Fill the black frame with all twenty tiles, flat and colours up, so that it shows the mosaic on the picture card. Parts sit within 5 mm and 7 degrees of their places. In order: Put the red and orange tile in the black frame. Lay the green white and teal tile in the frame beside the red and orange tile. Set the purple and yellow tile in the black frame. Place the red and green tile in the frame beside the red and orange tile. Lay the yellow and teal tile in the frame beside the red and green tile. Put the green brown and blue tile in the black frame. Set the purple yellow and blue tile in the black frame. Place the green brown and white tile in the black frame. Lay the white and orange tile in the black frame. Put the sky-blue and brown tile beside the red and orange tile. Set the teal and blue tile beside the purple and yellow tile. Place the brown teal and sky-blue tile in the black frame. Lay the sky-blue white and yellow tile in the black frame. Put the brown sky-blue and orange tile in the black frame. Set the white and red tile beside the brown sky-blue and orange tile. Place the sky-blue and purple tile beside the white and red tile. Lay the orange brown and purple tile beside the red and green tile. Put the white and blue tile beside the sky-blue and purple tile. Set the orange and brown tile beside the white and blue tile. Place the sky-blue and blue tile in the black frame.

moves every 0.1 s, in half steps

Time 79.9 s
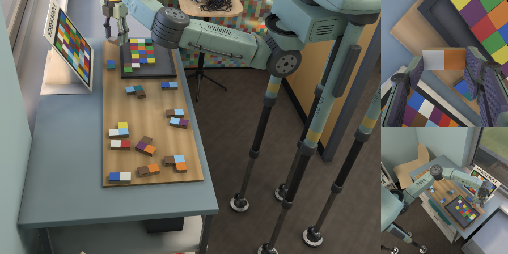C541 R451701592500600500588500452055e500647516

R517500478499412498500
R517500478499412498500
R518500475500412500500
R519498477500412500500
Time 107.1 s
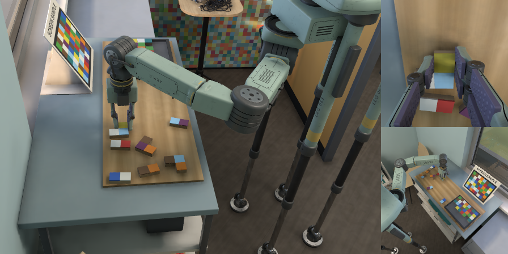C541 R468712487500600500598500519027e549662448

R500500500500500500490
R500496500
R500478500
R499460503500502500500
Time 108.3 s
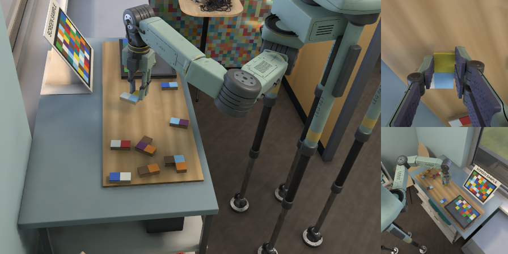C541 R479701517499600499589500455027e542653453

R541500618501574497500
R541500618500574500500
R540502621502574499500
R540504616502570499500
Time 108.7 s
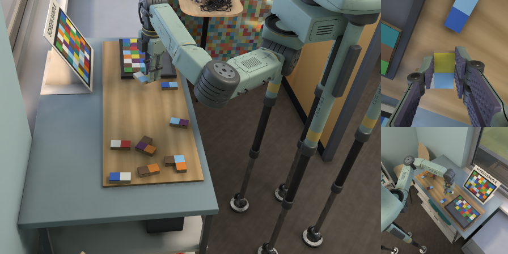C541 R486701538499600499560499420027e529653462

R535508605502564499500
R529510583502552499500
R519514559502538499500
R512514535500522500500
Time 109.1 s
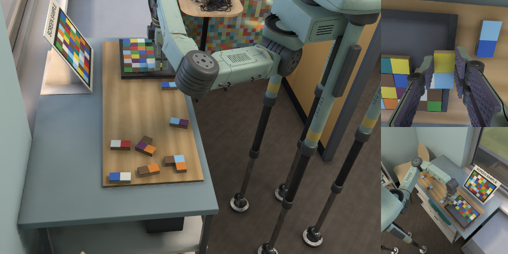C541 R493703558500600499521499402027e518654473

R505508516501510502500
hold
hold
hold
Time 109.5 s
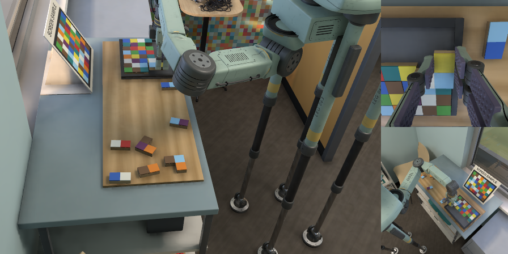C541 R494704561499600500514500401027e517655474

R499504498
R499508498
R499510498
R500510500
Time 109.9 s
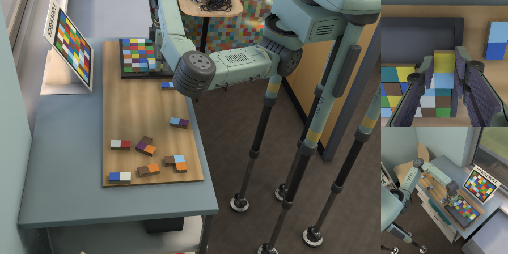C541 R494706561499600500515500401027e517656474

R500510500
R498510501
R498512501
R498514501
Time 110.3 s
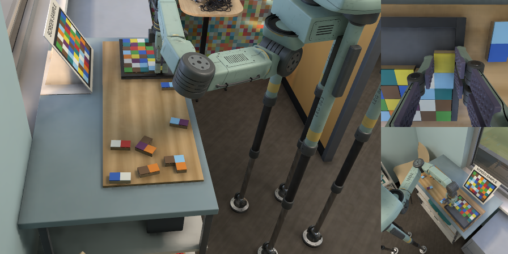C541 R494708561499600500515500401027e517657474

R500510500
R499504498
hold
hold
hold
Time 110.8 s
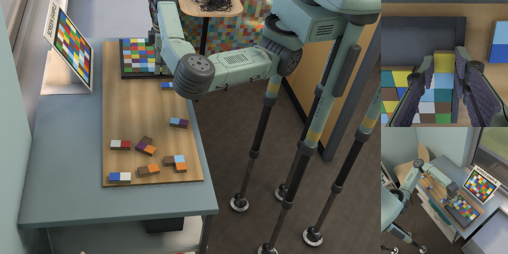C541 R493709561499600500515500401027e517657474

R500500500500500500510
R500500500500500500507
hold
hold
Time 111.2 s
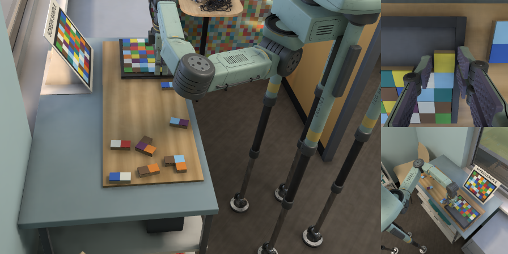C541 R493709561499600500515500401034e517657474

R502492499
R502480499
R502474492500496500500
R503476477500490500500
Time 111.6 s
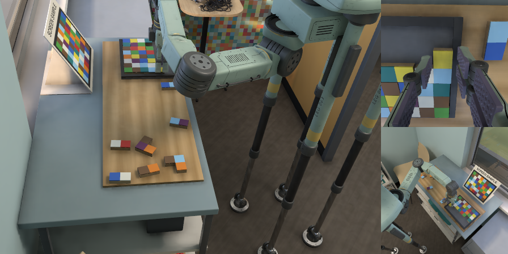C541 R494706559499600500516500401034e517656473

R508482448500478500504
R513488417500466500500
R517494394500458500500
R521498384501454497500
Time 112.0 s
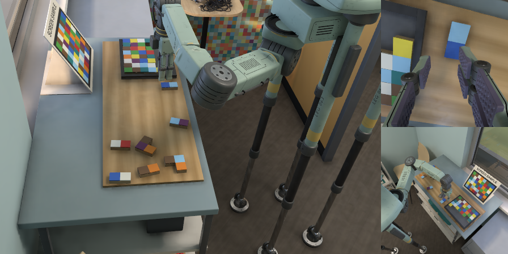C541 R496703545499600500536500407038e529655462

R522500382499450498500
R523500379499450498500
R523500379500450500500
R522500377500450500500e629478455
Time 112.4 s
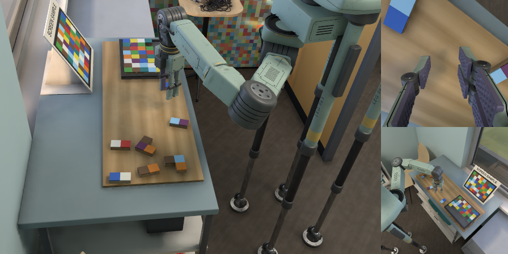C541 R501703517499600501569501428038e553657447

R521500380497450499500e623470468
R521500380497450499500e613482478
R521500380499452498500e604506482
R521500375500450500500e599508489
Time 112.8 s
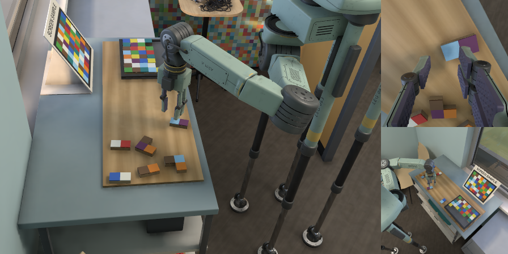C541 R505703492500600500590500456038e577654442

R523500379500450500500
R523500379499450498500
R522500377499450498500
R521502380497452499500
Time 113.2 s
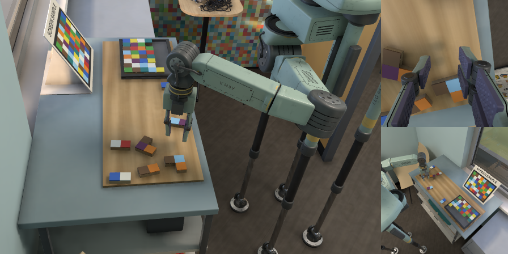C541 R510703467500600501600500491038e594656441

R520506385497454499500
R516510404497462499500
R511514430498470501500
R507516454498480501500
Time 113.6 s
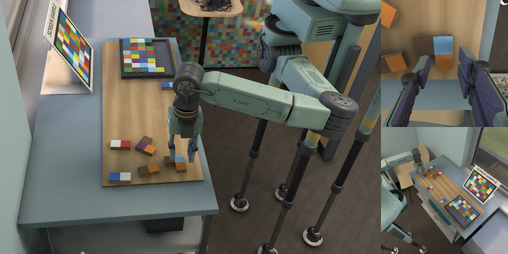C541 R513706449500600500599500516038e602657442

R503514475
hold
hold
hold
